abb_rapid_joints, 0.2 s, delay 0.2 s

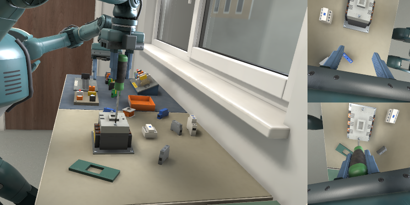R joints 142 23 -118 91 137 -88 118, 421 -94 240, 0 1 -100, 90 45 0, 29. L joints 105 58 -81 116 119 -81 -23, 385 144 175, 3 -46 -89, -100 -8 1, 68. Torso joints 244. Base. Camera 377 -850 402, 19 94 -29, 98 -16 12
T_ROB_R: MoveAbsJ [142.2,22.7,-118.5,90.8,137.0,-87.7,118.3], vmax, fine, tool0;
T_ROB_R: g_MoveTo 28.7;
T_ROB_L: MoveAbsJ [105.5,58.1,-80.8,116.0,119.1,-80.9,-23.4], vmax, fine, tool0;
T_ROB_L: g_MoveTo 68.2;
Set_torso [243.6];
Set_base [0.0,0.0,0.0];

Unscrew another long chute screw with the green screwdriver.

T_ROB_R: MoveAbsJ [141.7,23.0,-118.4,91.6,136.4,-87.1,117.8], vmax, fine, tool0;
T_ROB_R: g_MoveTo 0.0;
